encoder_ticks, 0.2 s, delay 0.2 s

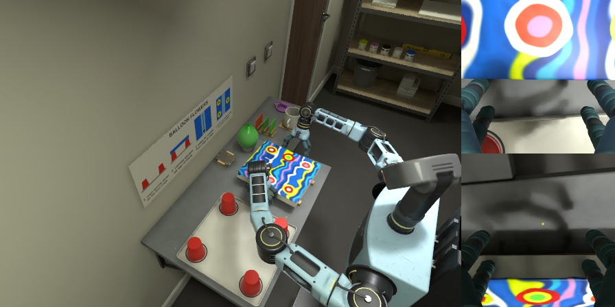R joints 48 66 -39 74 -92 95 5, 488 -450 70, 2 28 -96, -100 7 1, 100, tips 19 -58 131, 19 58 131, -19 58 131, -19 -58 131. L joints 83 -6 -87 54 -89 75 -126, 513 -134 70, -2 -28 -96, -100 7 0, 101, tips 19 59 130, 19 -58 131, -19 -58 131, -19 58 131. Torso joints 639. Base. Camera 230 589 1095, 37 -60 -71, -86 -52 -1
2595,2804,1605,2892,1003,3132,2110,100,19,-58,131,19,58,131,-19,58,131,-19,-58,131,2991,1979,1055,2663,1039,2900,619,101,19,59,130,19,-58,131,-19,-58,131,-19,58,131,639,0,0,2048

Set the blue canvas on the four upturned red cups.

2621,2807,1616,2963,1019,3166,2185,99,19,-58,131,19,58,131,-19,57,132,-19,-57,132,3022,2042,1077,2747,1057,2930,645,98,23,57,132,19,-57,131,-19,-58,131,-19,58,131,639,0,0,2048
